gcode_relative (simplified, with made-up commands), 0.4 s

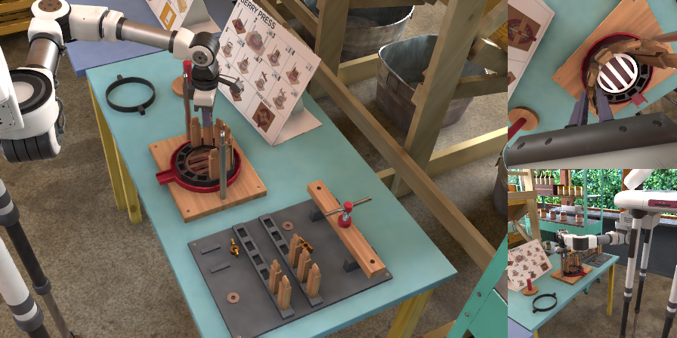R 668 154 127, 1 0 -100, -50 -87 0, 16. Base. Camera 276 -909 1135, 31 61 -73, 91 -42 3

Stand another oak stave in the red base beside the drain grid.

G91 G1 X2.9 Y-7.9 Z33.6 A0.0 B-0.1 C-1.5 S19.2
